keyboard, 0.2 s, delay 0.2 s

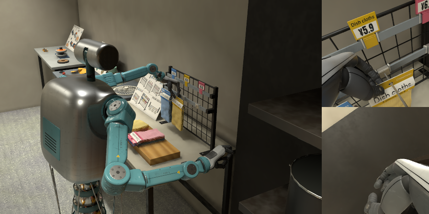R 282 743 1265, 71 57 41, 50 -82 28, 6, tips 18 32 107, 18 62 108, 6 43 74. L 88 731 2010, 24 92 -32, -89 8 -45, 1, tips 15 -39 125, 21 -55 125, 4 -55 125. Base. Camera 1005, 0 37 93, 100 0 0

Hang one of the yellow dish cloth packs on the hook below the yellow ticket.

R> x1 L> z11 thumb 0 5 0 index 0 -4 0 middle 0 -4 0
